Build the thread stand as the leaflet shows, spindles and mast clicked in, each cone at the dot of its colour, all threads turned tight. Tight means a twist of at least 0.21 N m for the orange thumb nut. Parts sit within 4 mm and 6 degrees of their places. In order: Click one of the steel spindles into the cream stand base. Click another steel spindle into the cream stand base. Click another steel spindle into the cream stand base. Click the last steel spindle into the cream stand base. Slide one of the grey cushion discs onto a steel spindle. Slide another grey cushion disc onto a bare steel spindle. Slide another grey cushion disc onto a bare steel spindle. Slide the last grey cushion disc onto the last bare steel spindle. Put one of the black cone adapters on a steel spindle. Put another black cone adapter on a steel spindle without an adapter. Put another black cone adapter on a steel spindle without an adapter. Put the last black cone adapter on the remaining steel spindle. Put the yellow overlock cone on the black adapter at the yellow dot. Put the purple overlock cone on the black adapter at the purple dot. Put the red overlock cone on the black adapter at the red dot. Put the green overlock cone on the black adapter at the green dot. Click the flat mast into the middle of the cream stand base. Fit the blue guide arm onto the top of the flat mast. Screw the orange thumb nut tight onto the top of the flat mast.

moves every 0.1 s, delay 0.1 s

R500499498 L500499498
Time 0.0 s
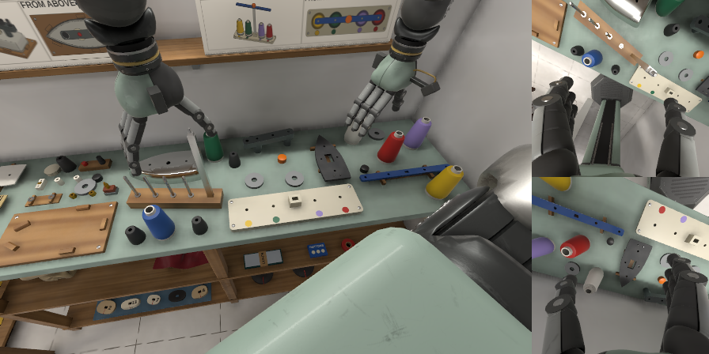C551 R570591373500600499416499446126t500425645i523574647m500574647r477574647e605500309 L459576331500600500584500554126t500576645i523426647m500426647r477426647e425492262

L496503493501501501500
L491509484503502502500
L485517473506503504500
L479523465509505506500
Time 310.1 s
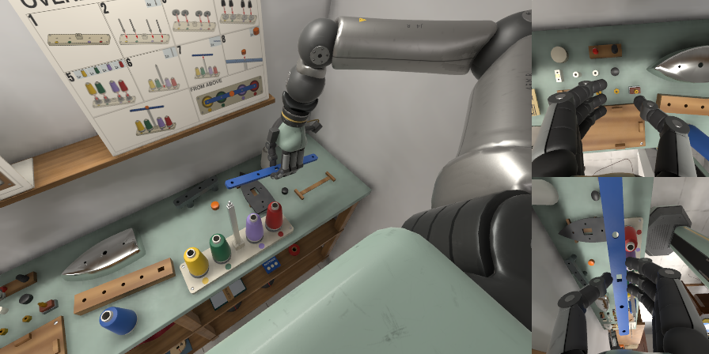C551 R507617352481598489555501417017t500481644i523515646m500515646r477515646e591537341 L341650279487595527591500542039t500529645i523472646m500472646r477472647e364550192

R464478465502500491500e442457509
R465482462502500491500e439462505
R466486459502500491500e437465500
R470494456501500492500e438470495
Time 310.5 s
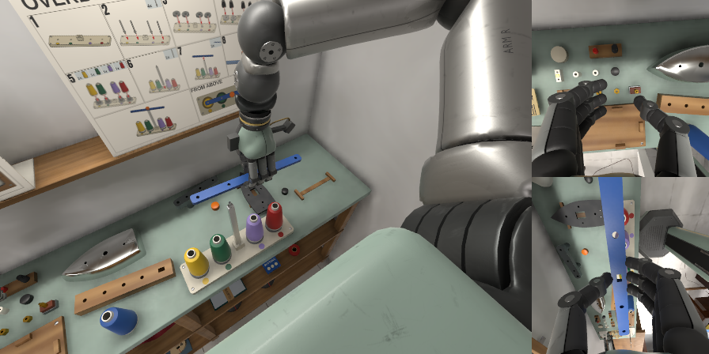C551 R492608337494600492555497416017t500481644i523515646m500515646r477515646e568519346 L341650279487595527591500541039t500529645i523472646m500472646r477472647e364550192

R474501456501500494500e444481495
R481510465500499497500e457497498
R489517476500499499500
R497514488
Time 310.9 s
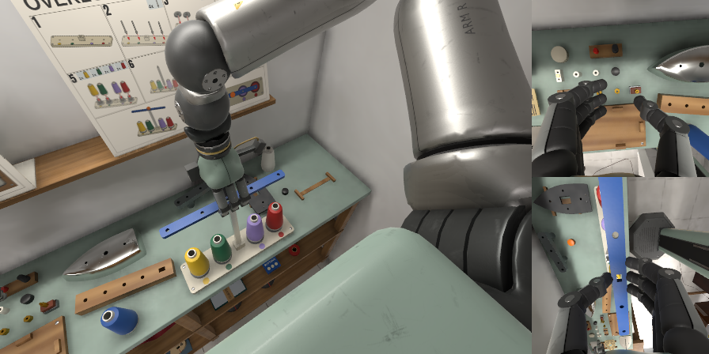C551 R480609320504600495555493417017t500481644i523515646m500515646r477515646e545511344 L341651279487595527591500542039t500529645i523472646m500472646r477472647e364550193

R501507497499500500500
R502502500
hold
hold
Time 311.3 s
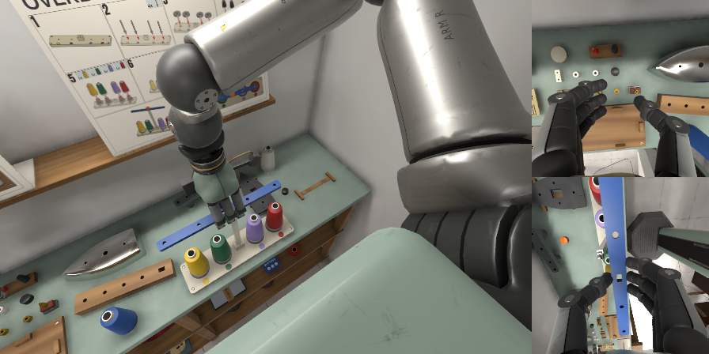C551 R479613317505600494555492417017t500481644i523515646m500515646r477515646e540513344 L341650279487595527591500541039t500529645i523472646m500472646r477472647e364550192

hold
hold
hold
hold
hold
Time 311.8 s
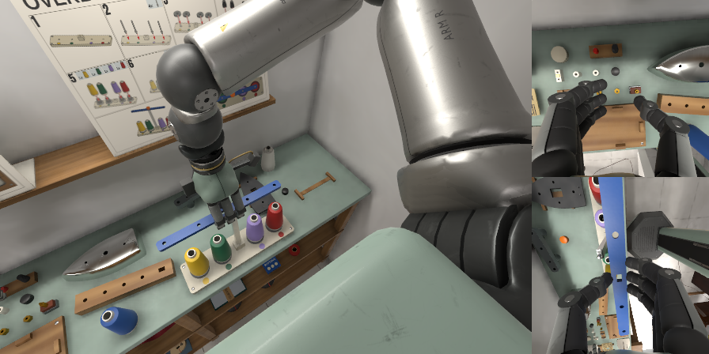C551 R479613317505600494555492417017t500481644i523515646m500515646r477515646e541513344 L341650279487595527591500542039t500529645i523472646m500472646r477472647e364550192

R502500500
R503500500
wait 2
Ri500493498m500494498r500490496
hold
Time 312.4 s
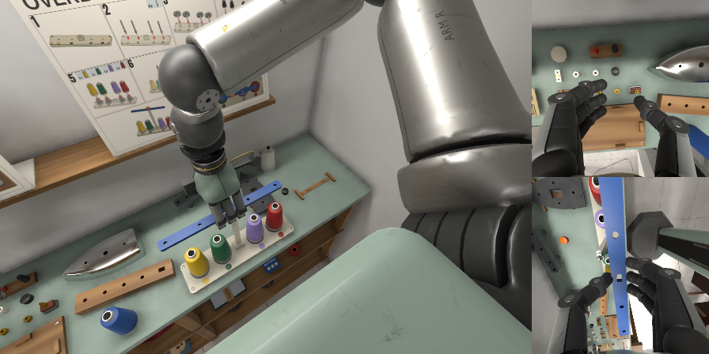C551 R479613317505600494555492417017t500481644i523515646m500515646r477515646e541513345 L341650279487595527591500541039t500529645i523472646m500472646r477472647e364550192

R502500503
R503501511501499501500
R505501517
R506501519500498501500
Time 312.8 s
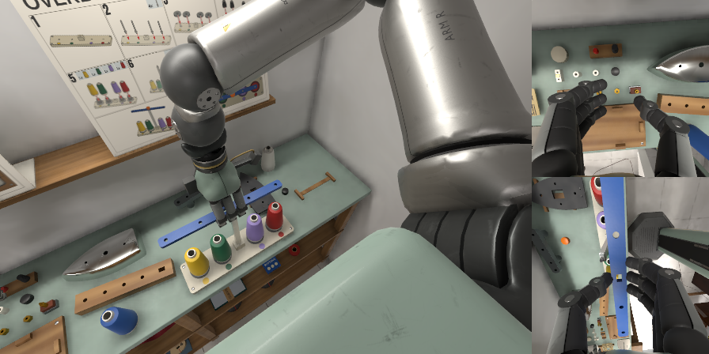C551 R480614319505600494556493417017t500481644i523516647m500515646r477515646e542513345 L341650279487595527591500542039t500529645i523472646m500472646r477472647e364550193

R505502516
R504503510501499501500
R502503505
hold
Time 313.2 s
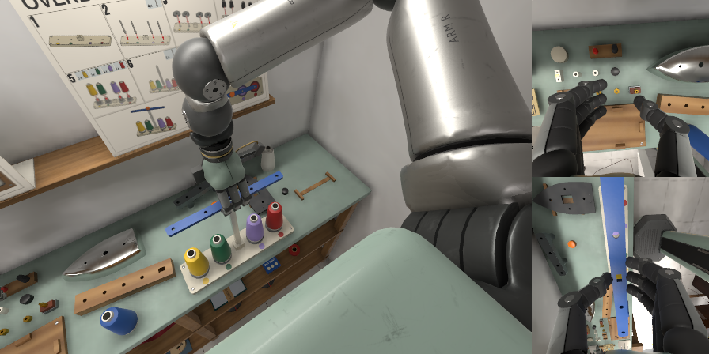C551 R481615326503600495557494418017t500481644i523516647m500515646r477515646e546515346 L341650279487595527591500541039t500529645i523472646m500472646r477472647e364550192

hold
hold
hold
R502500500
R502502499
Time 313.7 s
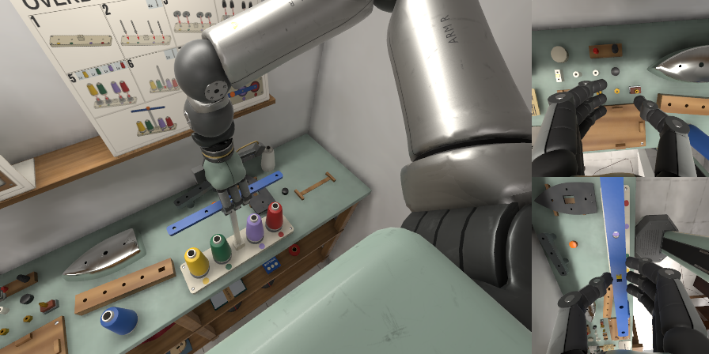C551 R481615326503600495557494418017t500481644i523516647m500515646r477515646e546515346 L341650279487595527591500542039t500529645i523472646m500472646r477472647e364550192

R502505499
R501505499
R501505500
R502505500
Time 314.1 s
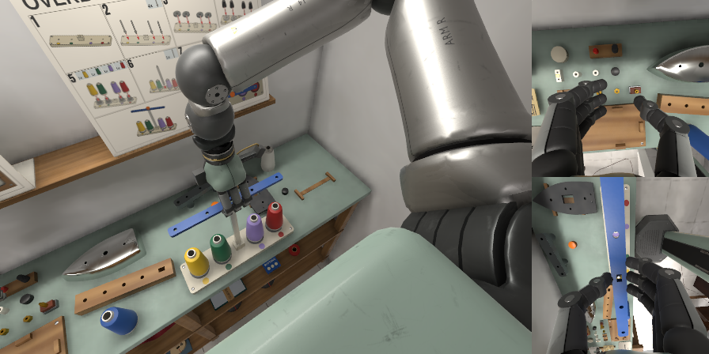C551 R481617326503600495557494418017t500481644i523516647m500515646r477515646e545516346 L341650279487595527591500542039t500529645i523472646m500472646r477472647e364550192

R502505499
R502505499
R502505499
R502505500
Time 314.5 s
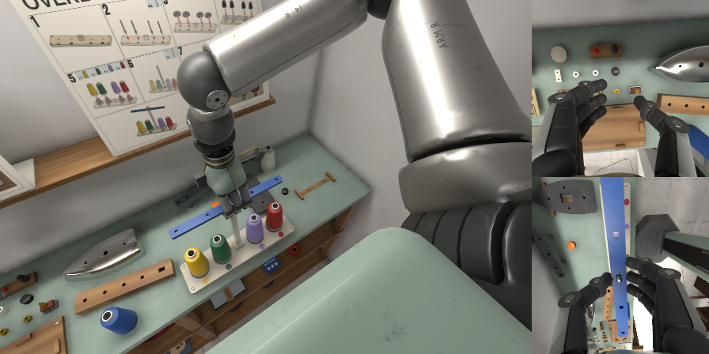C551 R481620326503600495557494418017t500480644i523516647m500515646r477514646e545518347 L341650279487595527591500541039t500529645i523472646m500472646r477472647e364550192

R502504500
R502499500
hold
hold
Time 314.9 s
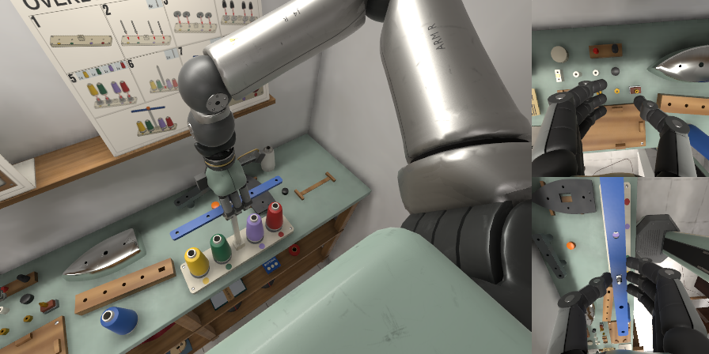C551 R481621327503600495557494418017t500480644i523516647m500515646r477514646e544518347 L341650279487595527591500542039t500529645i523472646m500472646r477472647e364550193

hold
hold
hold
R502499499t500512496m500495499r500492498 L514499498
Rt500505498i500497499m500498499r500497499 L527499496499500500500
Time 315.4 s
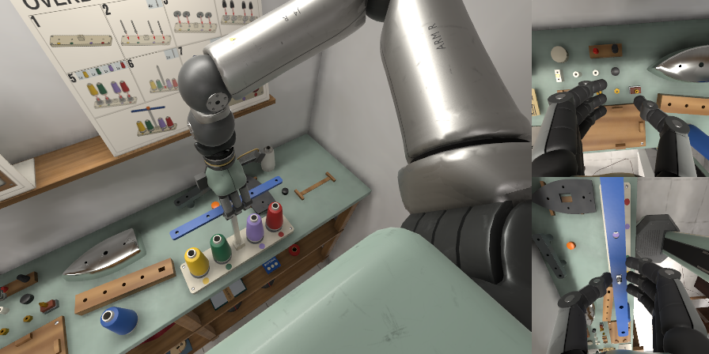C551 R481621326503600495557494418017t500480644i523516647m500515646r477515646e545518347 L343650279487595527591500541039t500529645i523472646m500472646r477472647e364550192

Rt500499500i500501500m500500499r500500499 L540498494
Rm500501500r500501500 L548497492499500500500
Ri500501500m500501500 L545498491500500500500
R502497500t500499500i500501500m500501500r500501500 L536498492501500500500
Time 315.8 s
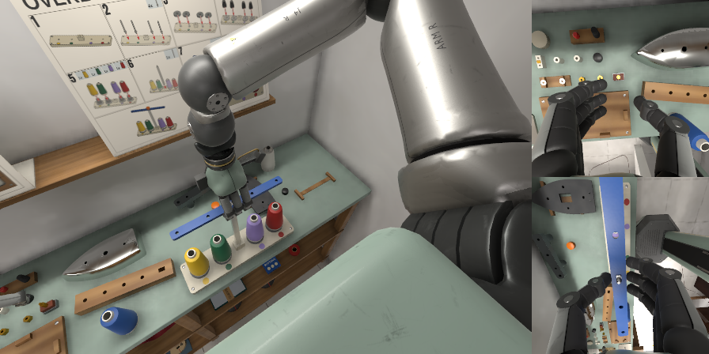C551 R481621326503600495557494418020t500478645i523517647m500516646r477516646e544518347 L359650276487596526591501541039t500529645i523472646m500472646r477472647e364550190

R501489500t500498500i500503500m500503500r500502500 L523499495
R501479500t500494500i500507500m500507500r500507500 L511499498
R502473506500498500500i500507500r500507500
R502473514501495500500t500497500r500506500
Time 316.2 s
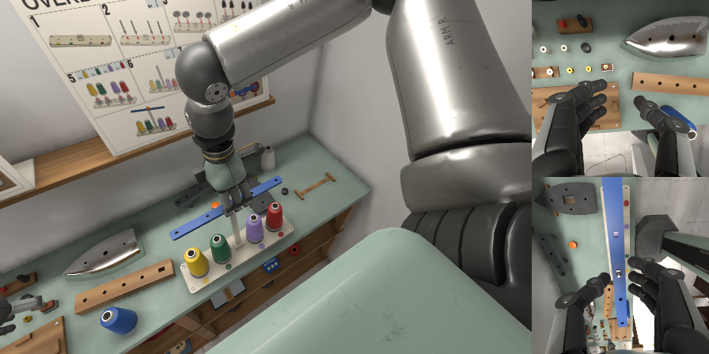C551 R481615327503600495558494419028t500475645i523521647m500521646r477520646e546516346 L367650275487595527591500542039t500529645i523472646m500472646r477472647e365551188

R503482530504491500500m500503500
R504494545506488501500t500501500
R505509551507486501500e503502501
R506521549508485501500e500507503
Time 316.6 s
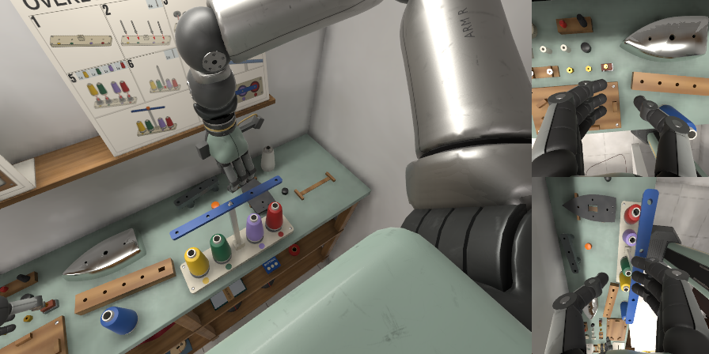C551 R482609342502600502569499428033t500473645i523525647m500524646r477524646e549512345 L367650275488595527591500542039t500529645i523472646m500472646r477472647e365551188

R508531541509485499500e496513506
R510539534509484498500e492516507
R512544528509484495500e488521509
R513547525509484493500e487530511
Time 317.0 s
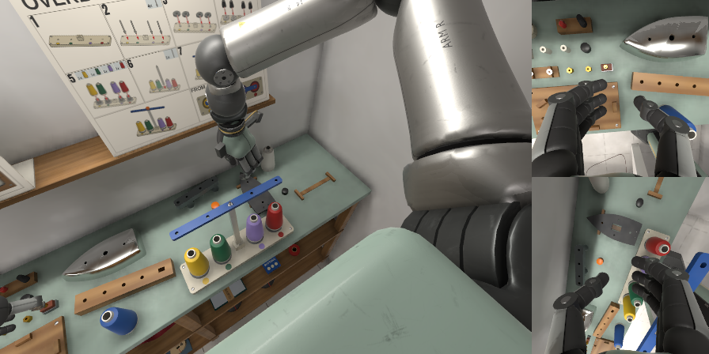C551 R484624359503599513584505446033t500474645i523525647m500525646r477524646e549517347 L367650275487595527591500542039t500529645i523472646m500472646r477472647e365551187

R514548524508485493500e490539512
R514547524507486493500e494541511
R513538522506489495500e501539509
R512529519505492497500e504531506
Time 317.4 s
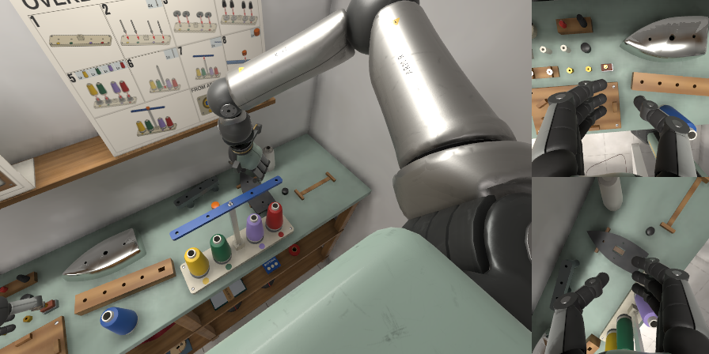C551 R490643370509596525594500465033t500474645i523525647m500525646r477524646e545531351 L367650275488595527591500542039t500529645i523472646m500472646r477472647e365551187

R509517513503496499500e503517503
R504506506502498500500e500506501
R501501501e499501500 L501499499
hold
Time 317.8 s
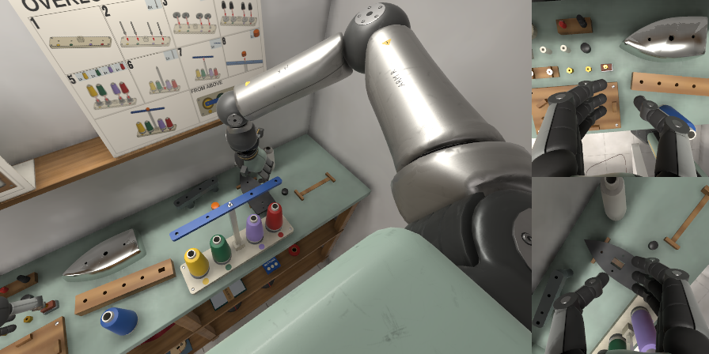C551 R492650375509595529596499471033t500474645i523525647m500525646r477524646e546540353 L367650275487595527591500542039t500529645i523472646m500472646r477472647e364551187

hold
hold
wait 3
R500500499
hold
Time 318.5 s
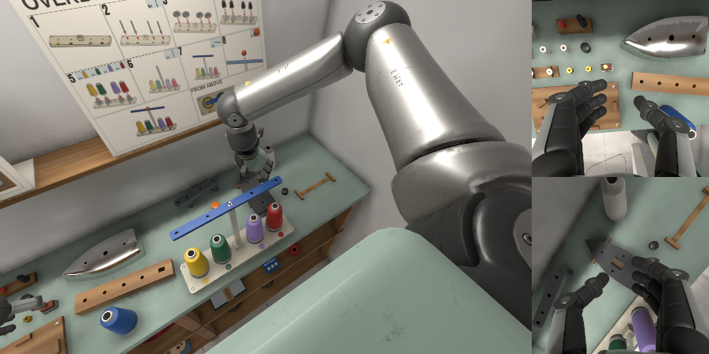C551 R492650376509595529596500471033t500474645i523525647m500525646r477524646e546539353 L367650275487595527591500542039t500529645i523472646m500472646r477472647e365551187

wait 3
R501498500
Re500501500 Le500501502
R501499499e500503500 Le500503502
Re501504499 Le500504501
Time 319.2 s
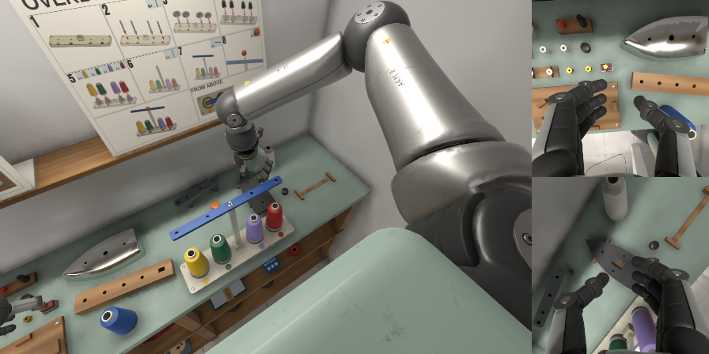C551 R492650376509595529596500471033t500474645i523525647m500525646r477524646e546539353 L367650275488595527591500542039t500529645i523472646m500472646r477472647e365551187

L501498500
Re501505499 Le500507500
R501498500e502505499 Le500510499
Re502507499 Le500512499
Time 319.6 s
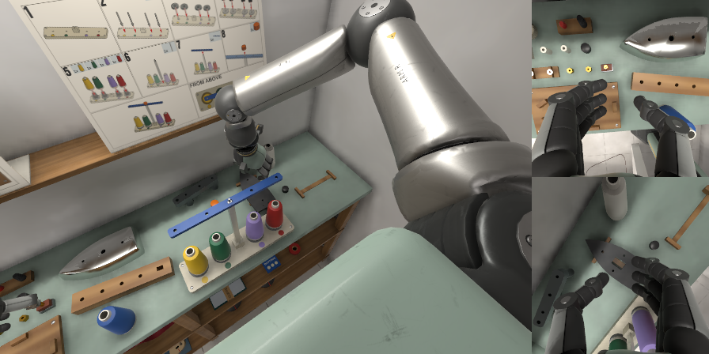C551 R492645375509595529596500471033t500474645i523525647m500525646r477524646e547537352 L367645275488595527591500542039t500529645i523472646m500472646r477472647e365549186

Re502506499 Le500510499
Re502508498 L501499499e500510499
R501499499e502509498 Le500512499
Re503509498 Le500514499
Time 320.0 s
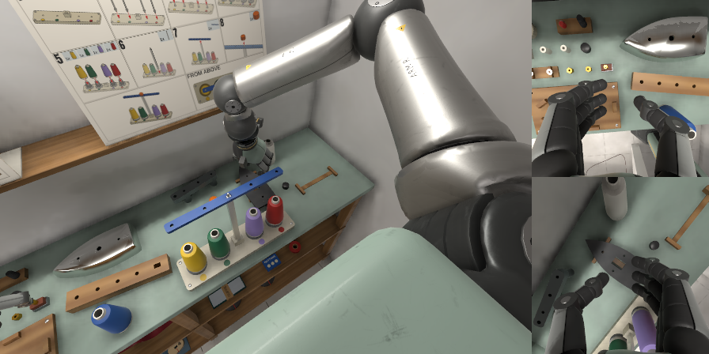C551 R492640376509595529596500471033t500474645i523525647m500525646r477524646e549533352 L367639275488595527591500542039t500529645i523472646m500472646r477472647e365548185

Re502509498 Le500513500
Re502509497 Le500513500
Re502510497 Le500514500
Re503511497 Le500515500
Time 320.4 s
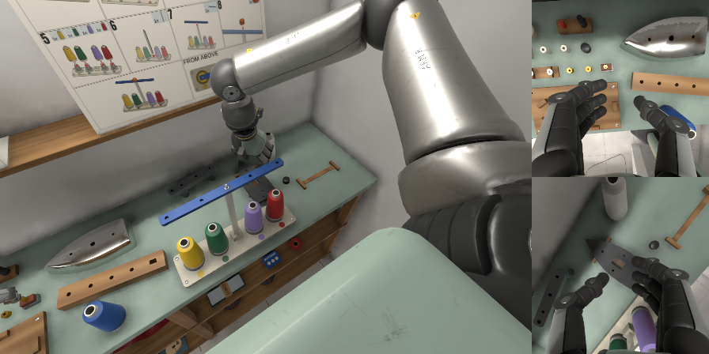C551 R492631375509595529596500471033t500474645i523525647m500525646r477524646e550529351 L367631275487595527591500542039t500529645i523472646m500472646r477472647e365545184

Re503511497 Le500516501
Re502511497 Le500515501
Re502511497 Le500514501
Re501511497 Le500514502
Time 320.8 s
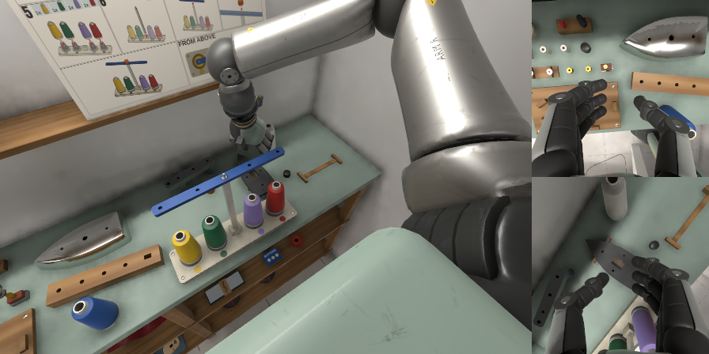C551 R492622376509595529596500471033t500474645i523525647m500525646r477524646e552524350 L367622275488595527591500542039t500529645i523472646m500472646r477472647e366543183

Re501510497 Le500514502
R500499500e501510496 Le500513502
Re501511496 Le500514502
Re501512496 Le500515503
